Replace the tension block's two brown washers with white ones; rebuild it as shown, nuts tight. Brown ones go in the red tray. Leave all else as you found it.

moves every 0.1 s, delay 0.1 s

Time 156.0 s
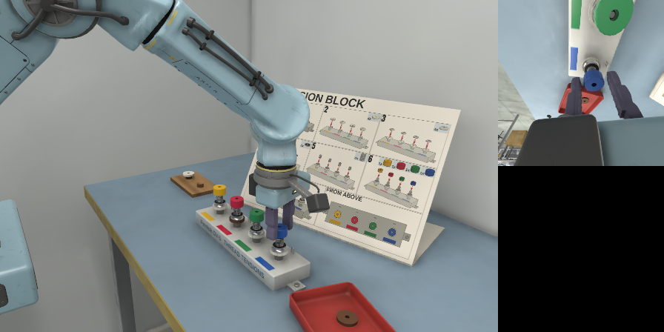C520 R513587405500600500557500582036e448492382

R502501502500492501500
hold
hold
hold
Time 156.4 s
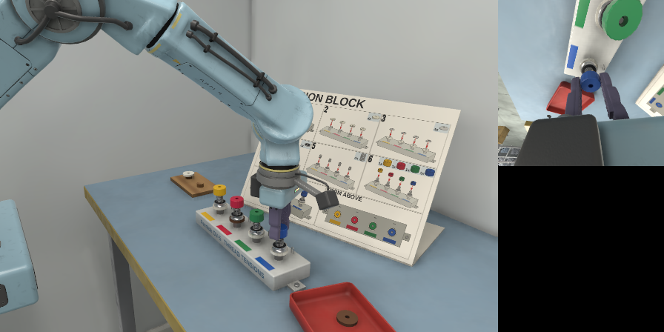C520 R514587406500600500548500588026e449494381

hold
hold
hold
R499500500500513500500
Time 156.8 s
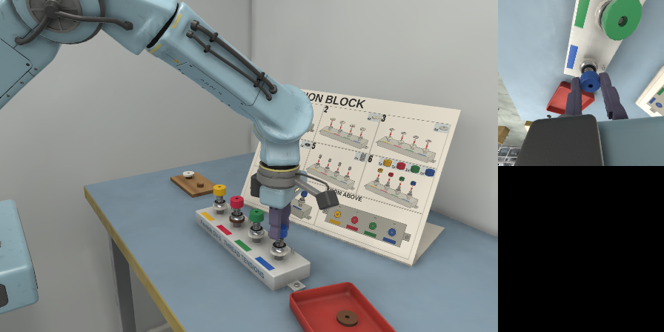C520 R514587406500600500548500588025e449494382

R498500501500526500500
R497500503500539500500
R497500504499549500500
R498500505499553500500
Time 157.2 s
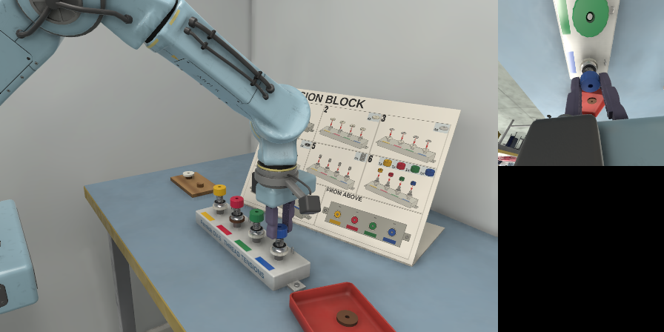C520 R513587407500600500581500559025e449492385

R498500505499555500500e499494517
R500500506499556500500
R501500506499555501500
R502500505499556501500
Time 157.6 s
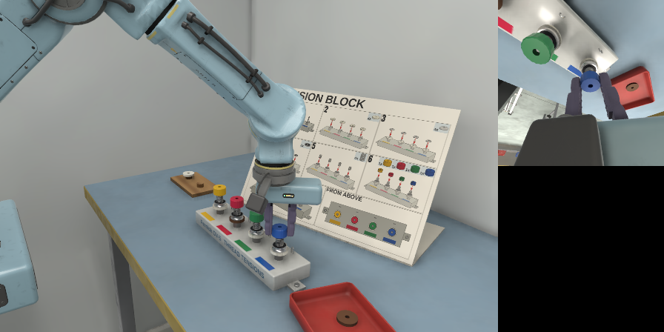C520 R513587410501600501598500480025e448489392

R503500505499558501500
R504500504499558501500
R505500503499557502500
R506500502499558502500
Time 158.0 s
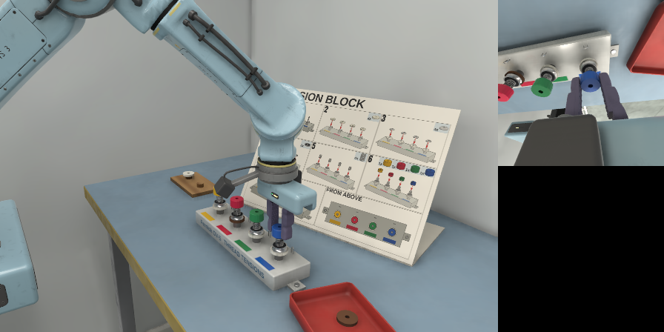C520 R514587412501600500549500413025e448488402

R506500501499559501500
R506500499499558501500
R506500498499558501500
R505500497499558501500
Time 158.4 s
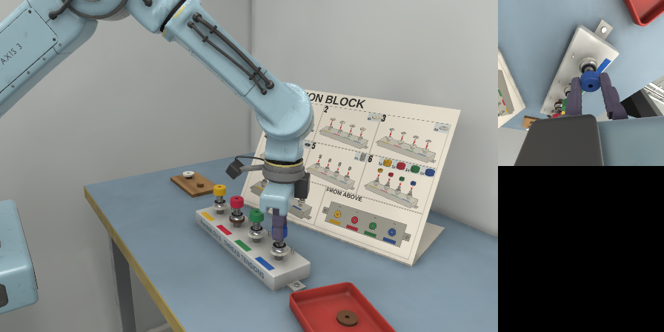C520 R517587412500600500464500407025e450490411

R504500496499558501500
R503500495499558501500e503506516
R502500494499558501500e503506515
R501500494499558501500
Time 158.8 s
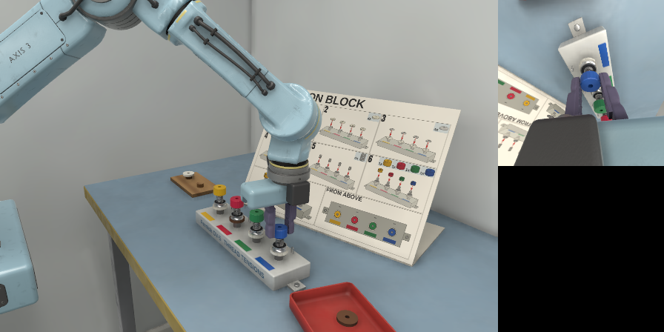C520 R519587410501600501405501468025e451492419

R500500494499558501500
R498500494499558501500
R497500494499557501500
R496500495499558501500
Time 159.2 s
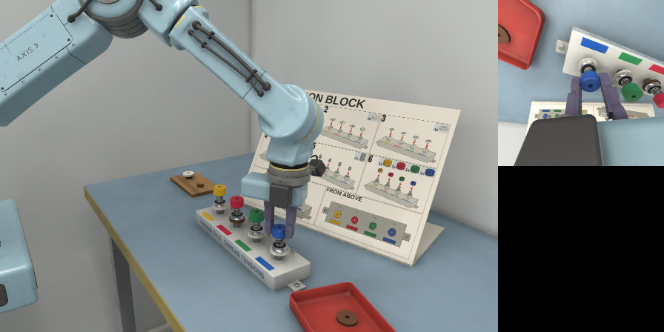C520 R519587407501600500415500552025e451495427

R495500496499558501500
R494500497500558501500
R494499499500558500500
R494499500499558500500
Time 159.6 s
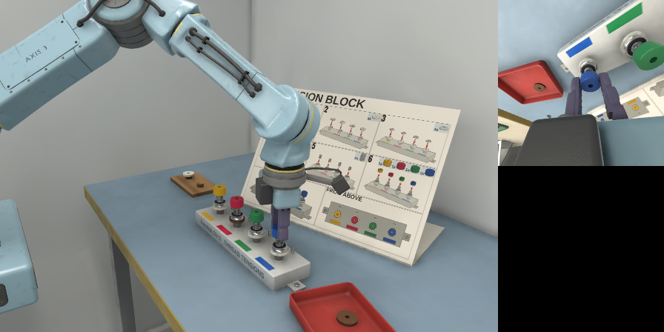C520 R516587406500600500485500599025e451499436

R494499501499558500500
R495499502500548500500
R497499501500534500500
R499499501500520500500
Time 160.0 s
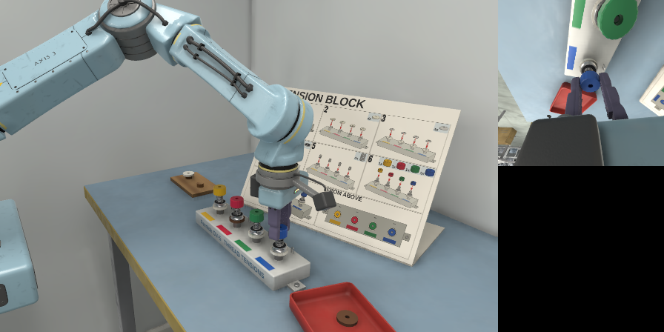C520 R514588407500600500557499582025e451505446

hold
R500499500
hold
R500499500499501500511
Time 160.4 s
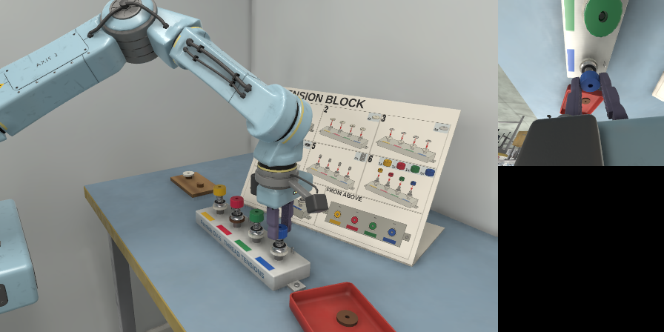C520 R514588407500600500566499575025e451506448

hold
R500500500500501500500
hold
hold
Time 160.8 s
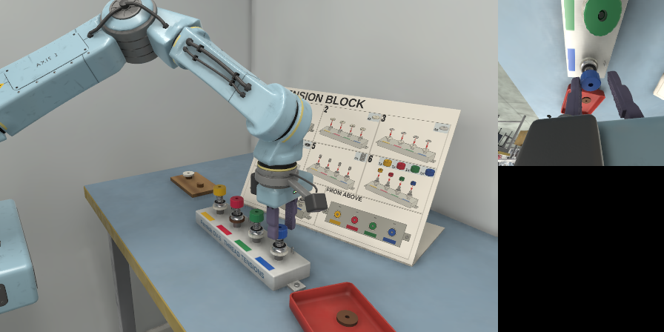C520 R514587407500600500567500575036e451507448

hold
R499492499
R497484499
R495479502500499500500e492493506
R493479509500498500500e489493511
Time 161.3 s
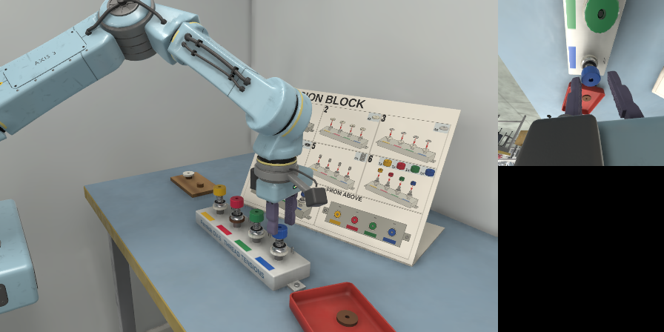C520 R513584406500600500567500575036e449504448

R486486524500494500500
R477495535500491500500
R472500544500490501500
R471500545500490501500
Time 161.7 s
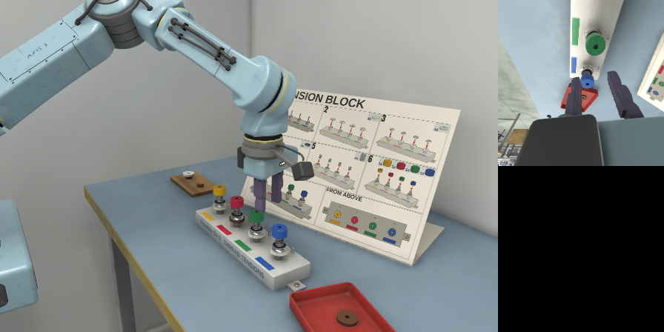C520 R507578416501600500560499580036e441500455

R474501540500491500500
R479503532500493500500
R488506518500496500500
R495508507
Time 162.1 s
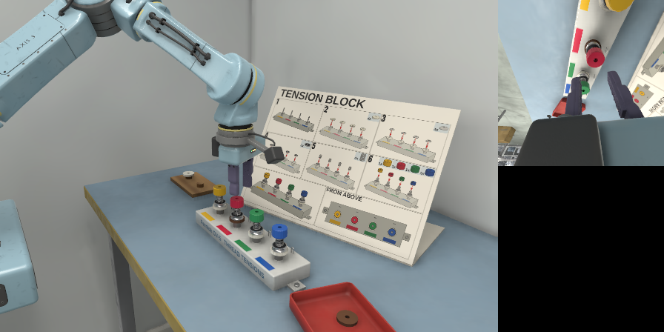C520 R496579433500600500549500587036e429495466

R500507501
R500503500
hold
hold
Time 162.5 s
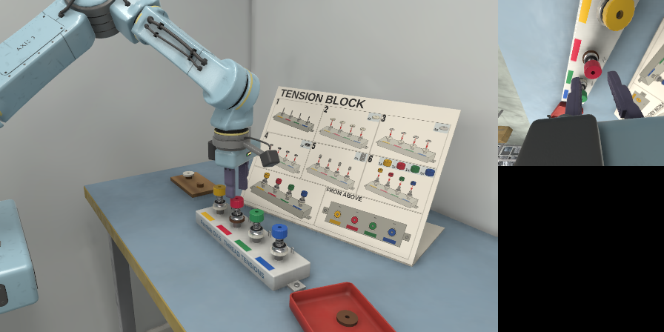C520 R494581434500600500548500588036e428496467

hold
R500504500
R500508501
R500512501
R501513501
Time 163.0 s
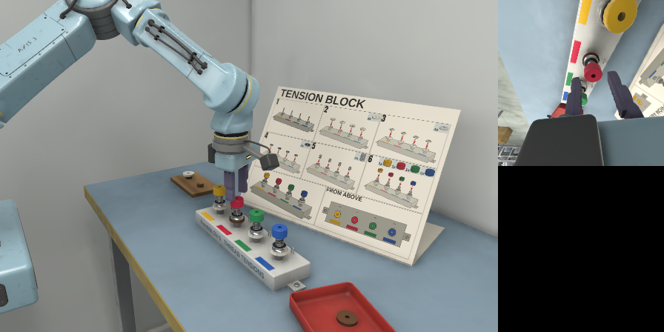C520 R494583435500600500548500588036e429497467

R502510502
R502506503
R501503502
hold
